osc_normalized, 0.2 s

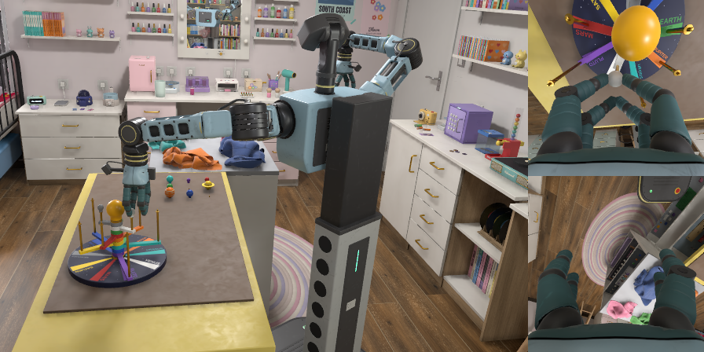R 353 -442 371, 0 0 -100, 0 100 0, 112, tips 19 -66 131, 19 66 131, -19 66 131, -19 -66 131. L 120 633 184, -2 3 -100, 76 -65 -4, 13, tips 19 14 129, 19 -16 131, -19 -5 130, -19 5 130. Base. Camera -1008 1180 766, 70 -62 -36, -65 -76 5

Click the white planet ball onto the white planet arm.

[-0.001, -0.002, -0.001, 0.000, 0.000, 0.000, -1.00, 0.000, 0.000, 0.000, 0.000, 0.000, 0.000, 0.000, 0.000, 0.000, 0.000, 0.000, 0.000, 0.003, 0.001, -0.034, 0.000, 0.000, 0.000, 1.00, 0.000, 0.002, 0.006, 0.000, 0.007, -0.006, 0.000, 0.000, 0.000, 0.000, 0.000, 0.000, 0.000, 0.000, 0.000]
